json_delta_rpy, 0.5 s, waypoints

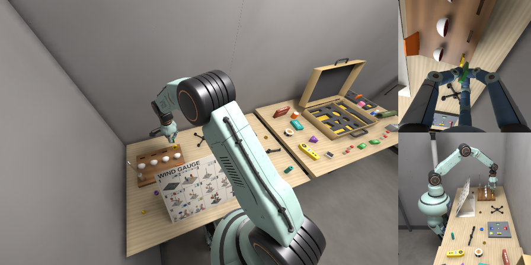R 532 222 131, 0 0 -100, 99 -14 0, 3, tips 0 -11 146, 6 6 145, -6 6 145. Base. Camera 43 189 771, 60 -17 -78, -27 -96 0

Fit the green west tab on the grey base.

{"arm": {"position": {"x": 11.7, "y": -140.2, "z": 18.9}, "rotation": {"roll": -0.2, "pitch": 0.6, "yaw": -25.5}, "grip": 0.00, "thumb": {"thumb_x": 0.0, "thumb_y": 14.0, "thumb_z": -7.3}, "index": {"index_x": -11.9, "index_y": -9.3, "index_z": -8.0}, "middle": {"middle_x": 12.7, "middle_y": -9.3, "middle_z": -9.1}}, "base": {"forward": -0.2, "left": 0.0, "turn_left": 0.0}}
